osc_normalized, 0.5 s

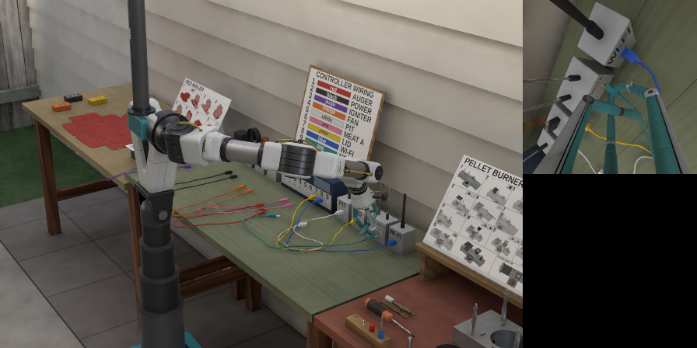R 649 -385 50, 42 4 -91, -90 -8 -42, 41, tips 0 54 154, 10 9 201, -10 9 201. Base. Camera -908 -2318 1330, 46 80 -40, 87 -50 0

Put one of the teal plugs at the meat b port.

[0.012, 0.002, 0.003, 0.000, 0.000, 0.000, 0.68, 0.000, 0.000, 0.000, 0.000, 0.000, 0.000, 0.000, 0.000, 0.000, 0.000, 0.000, 0.000]
